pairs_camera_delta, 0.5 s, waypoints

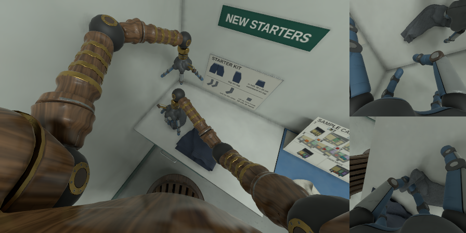R -38 47 993, -21 64 74, 79 -33 51, 0, tips 0 -8 181, 116 0 177, -1 12 180, -116 0 177. L 52 -276 947, 0 52 85, -12 85 -52, 46, tips 0 32 179, 146 0 157, 0 -33 179, -146 0 158. Base. Head 10 58. Camera 1735, 0 -52 -85

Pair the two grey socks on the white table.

R: position x=+25 y=-20 z=+6 rotation rx=-6.5 ry=-8.5 rz=+2.7 thumb thumb_x=+0 thumb_y=+34 thumb_z=-25 index index_x=-1 index_y=+0 index_z=+0 middle middle_x=+1 middle_y=-44 middle_z=-36 ring ring_x=+0 ring_y=+0 ring_z=-1 | L: position x=+0 y=+0 z=+0 rotation rx=-0.1 ry=+0.4 rz=+0.8 grip=+1 thumb thumb_x=+0 thumb_y=+0 thumb_z=+0 index index_x=+0 index_y=+0 index_z=+0 middle middle_x=+0 middle_y=+0 middle_z=+0 ring ring_x=+0 ring_y=+0 ring_z=+0 | base forward=+0 left=+0 turn_left=+0.0 | head pan=-0.2 tilt=+0.0
